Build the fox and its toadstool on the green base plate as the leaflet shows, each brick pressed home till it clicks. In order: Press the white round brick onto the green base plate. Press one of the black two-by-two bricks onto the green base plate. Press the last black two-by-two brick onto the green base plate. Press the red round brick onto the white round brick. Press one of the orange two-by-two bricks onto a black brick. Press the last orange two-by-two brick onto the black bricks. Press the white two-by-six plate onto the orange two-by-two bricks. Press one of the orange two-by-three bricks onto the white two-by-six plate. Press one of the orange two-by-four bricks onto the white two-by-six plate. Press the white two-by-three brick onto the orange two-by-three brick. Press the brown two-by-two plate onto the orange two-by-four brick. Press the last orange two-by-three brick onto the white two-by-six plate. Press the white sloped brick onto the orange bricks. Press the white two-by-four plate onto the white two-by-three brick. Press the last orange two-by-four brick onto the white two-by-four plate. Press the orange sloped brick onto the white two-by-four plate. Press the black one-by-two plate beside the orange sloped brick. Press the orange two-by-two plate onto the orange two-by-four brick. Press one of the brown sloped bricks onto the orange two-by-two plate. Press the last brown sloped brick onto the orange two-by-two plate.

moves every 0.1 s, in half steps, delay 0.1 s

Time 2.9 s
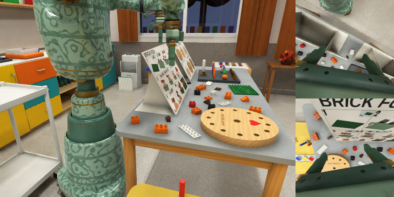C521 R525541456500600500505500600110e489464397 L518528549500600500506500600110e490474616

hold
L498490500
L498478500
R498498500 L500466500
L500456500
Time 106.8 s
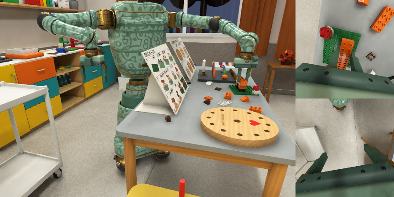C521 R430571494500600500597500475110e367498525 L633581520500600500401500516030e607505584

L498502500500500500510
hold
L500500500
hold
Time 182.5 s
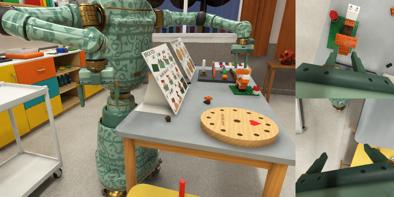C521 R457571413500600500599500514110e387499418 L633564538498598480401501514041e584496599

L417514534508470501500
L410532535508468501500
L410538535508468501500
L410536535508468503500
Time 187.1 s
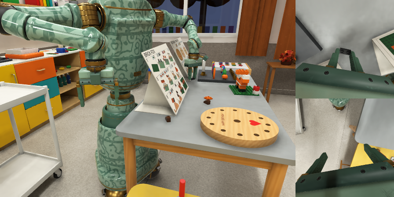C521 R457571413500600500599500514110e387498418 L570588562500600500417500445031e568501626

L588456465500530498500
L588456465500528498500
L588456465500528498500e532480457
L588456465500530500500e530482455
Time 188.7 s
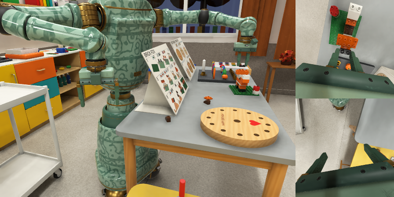C521 R457571413500600500599500514110e387498418 L635562536500600499401500516031e587494588

hold
hold
L498504502
L498506502
L500508502
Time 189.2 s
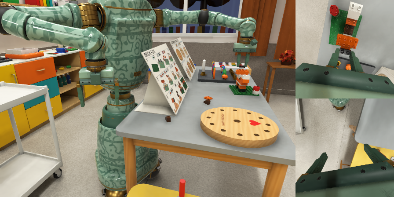C521 R457571413500600500599500514110e387498418 L635563536500600500401500516031e587494588

L500508502
L498510500
L498510500
L500512500
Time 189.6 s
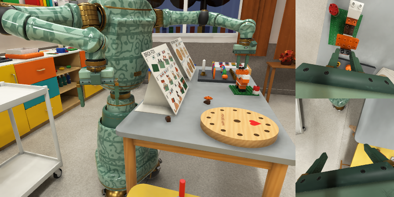C521 R457571413500600500599500514110e387498418 L635565536500600500401500516031e587495588

L500516500502500500500
hold
hold
L500514500
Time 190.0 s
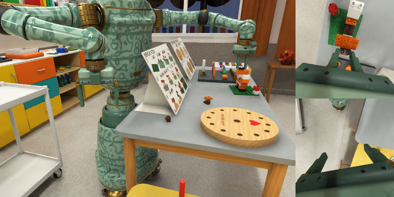C521 R457571413500600500599500514110e387498418 L635566536500600501401500516031e587495587

L500510500
hold
hold
hold
L500500500
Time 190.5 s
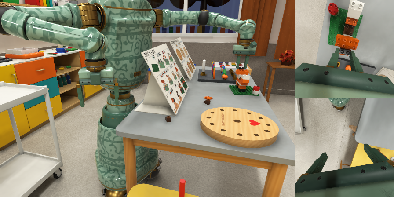C521 R457571413500600500599500514110e387498418 L635566536500600501401500516031e587495587

L500494500
L500492500
hold
L500496502
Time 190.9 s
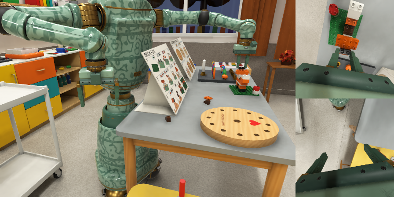C521 R457571413500600500599500514110e387498418 L635565536500600501401500516031e587495588

hold
hold
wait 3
L500502500
hold
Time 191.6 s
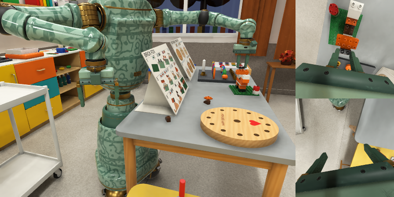C521 R457571413500600500599500514110e387498418 L635564536500600501401500516031e587494588

L500504500
L500508502
L500512502
L500514500500500498500
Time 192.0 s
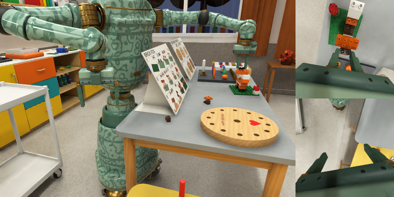C521 R457571413500600500599500514110e387498418 L635566536500600501401500516031e587495587

L500514500
L500508500
L500506500
L500502500
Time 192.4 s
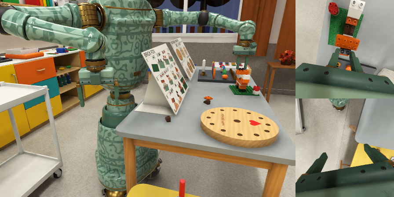C521 R457571413500600500599500514110e387498418 L635567536501600500401500516031e587496587

hold
hold
L500502500500500500510
hold
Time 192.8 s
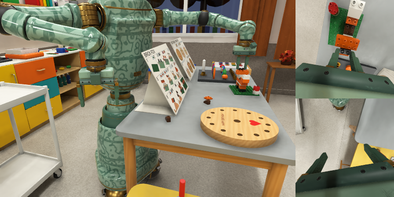C521 R457571413500600500599500514110e387498418 L635567536501600501401500516031e587496587

hold
L498498502
hold
hold
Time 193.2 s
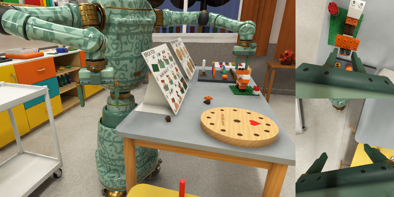C521 R457571413500600500599500514110e387498418 L635567536500600501401500516041e587496587

L500500500
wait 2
L500480500
L496460499500500500489
L482444489500496500500
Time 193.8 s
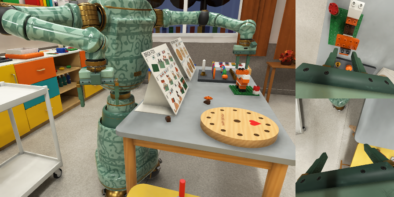C521 R457571413500600500599500514110e387498418 L635564536500600501401500516036e587495588

L464442475500490500500
L443474457500484500500
L427512444500480500500
L421534441500476500500
